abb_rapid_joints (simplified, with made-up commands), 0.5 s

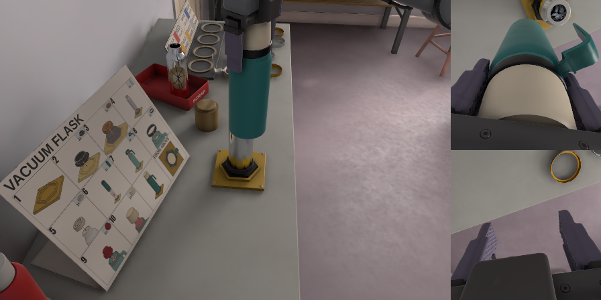R joints -21 -1 5 117 11 -95 18, 307 -287 253, 1 0 -100, -55 -83 -1, 73. L joints 28 3 -25 86 34 -115 111, 545 148 394, 0 0 -100, -85 -53 0, 79. Torso joints 743. Base. Camera 767 733 738, -21 -70 -68, -96 29 0
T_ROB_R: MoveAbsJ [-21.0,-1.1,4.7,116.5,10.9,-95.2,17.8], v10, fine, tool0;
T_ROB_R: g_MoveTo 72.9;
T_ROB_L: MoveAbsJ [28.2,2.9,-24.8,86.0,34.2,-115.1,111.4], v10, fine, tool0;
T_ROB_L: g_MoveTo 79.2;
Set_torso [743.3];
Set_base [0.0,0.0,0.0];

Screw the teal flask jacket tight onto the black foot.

T_ROB_R: MoveAbsJ [-21.0,-0.9,4.4,116.4,10.9,-95.1,18.2], v200, fine, tool0;
T_ROB_L: MoveAbsJ [28.2,3.0,-24.7,86.1,34.2,-115.2,111.3], v200, fine, tool0;
T_ROB_L: g_MoveTo 71.3;
Set_base [-31.3,-15.2,-7.1];
